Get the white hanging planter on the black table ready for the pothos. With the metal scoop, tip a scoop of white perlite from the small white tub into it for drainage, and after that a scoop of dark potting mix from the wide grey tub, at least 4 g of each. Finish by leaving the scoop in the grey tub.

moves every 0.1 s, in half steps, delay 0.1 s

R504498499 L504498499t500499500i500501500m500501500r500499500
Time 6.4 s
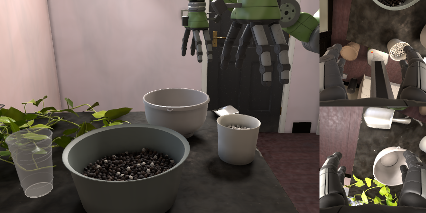C519 R531541515500600500529500404126t518426647i518574647m482574647r482426647e604505513 L544529395500600500472500596126t518574647i518426647m482426647r482574647e616493407

R504498502 L504500502t500494500i500506500m500506500r500494500
R502498506500502500500 L505502506501498502500t500488500i500512500m500512500r500488500
R503498513500504500500 L509504516501492504500t500489500i500512500m500512500r500488500
R506498522500506500500 L511506525501488504500t500491500i500511500m500511500r500489500
R506498529500506500500 L514510535501486507500t500494500i500511500m500511500r500489500
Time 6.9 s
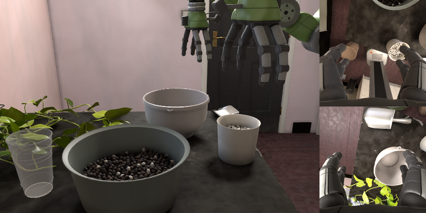C519 R531541517500600500527500404126t518426647i518574647m482574647r482426647e604505514 L544530397499600500469499595110t518563647i518437647m482437647r482563647e617495407

R506498537501508502500 L518514545502482509500t500495500i500511500m500511500r500489500
R507498544501510502500 L522518553502476509500t500495500i500511500m500511500r500489500
R509498547500512500500 L523520560502474511500t500493500i500511500m500511500r500489500e532540528
R512498553500514500500 L522520563502474511500t500492500i500511500m500511500r500489500
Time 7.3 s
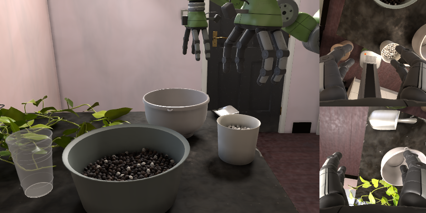C519 R532541525500600500521500402126t518426647i518574647m482574647r482426647e604505517 L547533406493600501456496590089t518556647i518450647m482450647r482550647e622503412

R514498559500514500500 L522520563504474510500t500491500i500512500m500512500r500488500
R514498562500516500500 L521520561505474512500t500491500i500512500m500512500r500488500
R517498565501516502500 L521522561503474513500t500491500i500512500m500512500r500488500
R521498567501518502500 L522522563502472511500t500492500i500512500m500512500r500488500
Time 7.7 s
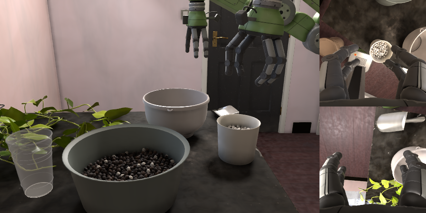C519 R534541538500600499510499401126t518426647i518574647m482574647r482426647e605505522 L551538420483599500439489579065t518545647i518463647m482463647r482537647e630514418

R525498568502518499500 L522520563504472510500t500490500i500506500m500506500r500494500
R529498570502518499500 L522522563505474512500t500488500i500505500m500505500r500495500e527534525
R532498570500518500500 L521522561503474513500t500488500
R533498569501520502500 L521520561502474511500t500493498i500513497m500513497r500487497
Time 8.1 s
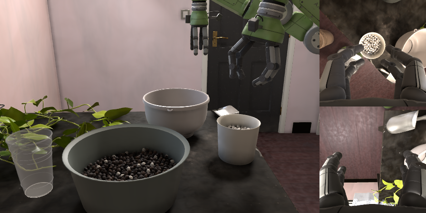C519 R539541554500600500497500400126t518426647i518574647m482574647r482426647e606505528 L555543435474597498426482564043t518533647i518473647m482473647r482527647e636524424

R535498568501520502500 L522520563504472510500t500498500i500501500m500501500r500499500
R539498567502518499500 L521522561504472510500t500499500
R541498565502518499500 L521522561503474513500
R541498563500518500500 L522522563503474513500
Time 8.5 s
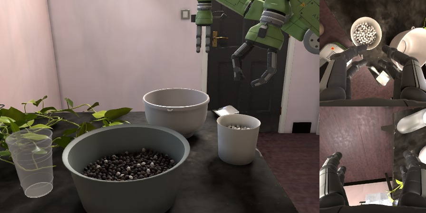C519 R546541569500600499482499402126t518426647i518574647m482574647r482426647e609506534 L559548448466594493416473547032t518526647i518478646m482478646r482522646e641531431

R543498558500518500500 L522520563504474510500t500499500
R543498553503516500500 L521520561504472510500
R543498550503516500500 L521520561503472513500
R541498547500516500500 L522520563503474513500
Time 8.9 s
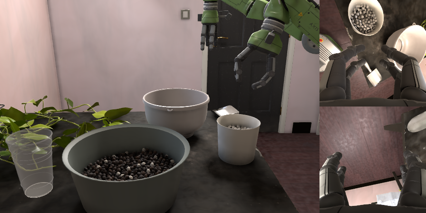C519 R555541583500600500469500405126t518426647i518574647m482574647r482426647e613506539 L563553462460591487411465529033t518525647i518476647m482476647r482524647e644537437

R539496543500514500500 L521520564503474513500
R537498537502512499500 L521522564502474511500
R535498531502510499500 L521522561502474511500
R529498525500508500500 L521520558505474512500
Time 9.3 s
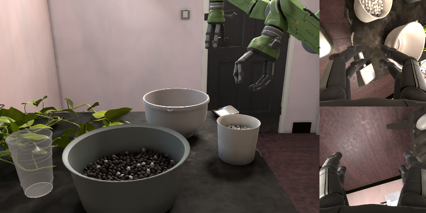C519 R563541593500600500459500409126t518426647i518574647m482574647r482426647e616506543 L567557477455587480411456510033t518525647i518476647m482476647r482524647e646541445

R524498519500508500500 L517518554505476512500
R519498513500506500500 L515514545502480509500
R513498509500504500500 L514510535502486506500
R508498503 L511508525502490506500
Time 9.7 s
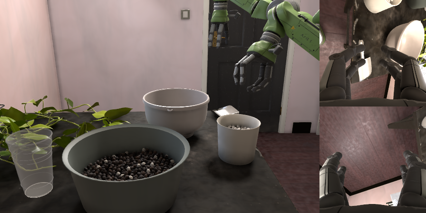C519 R568541598500600500454500411126t518426647i518574647m482574647r482426647e618506545 L571561489452583473415449493033t518525647i518476647m482476647r482524647e647541453

L507504515501494504500
L504502505
hold
hold
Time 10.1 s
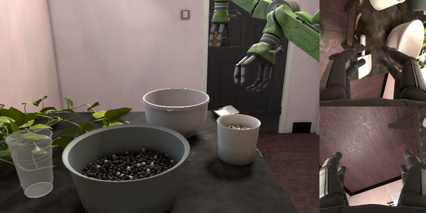C519 R569541598500600500453500412126t518426647i518574647m482574647r482426647e618506546 L572563493451582471417446488033t518525647i518476647m482476647r482524647e647541455

L504498499
hold
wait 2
L505498496
hold
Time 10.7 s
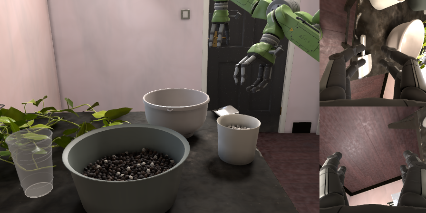C519 R569541598500600500453500412126t518426647i518574647m482574647r482426647e618506546 L572563493451582471416446488033t518525647i518476647m482476647r482524647e647541455

hold
R504498499 L504498499
R504502499 L504502499
R504516499e498518501 L503516500e497516503
R503534497e498534501 L502534499e497534503
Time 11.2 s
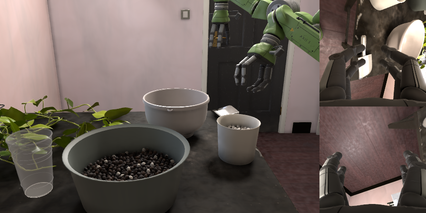C519 R569541598500600500453500412126t518426647i518574647m482574647r482426647e618506546 L572563493451582471416446488033t518525647i518476647m482476647r482524647e648541455

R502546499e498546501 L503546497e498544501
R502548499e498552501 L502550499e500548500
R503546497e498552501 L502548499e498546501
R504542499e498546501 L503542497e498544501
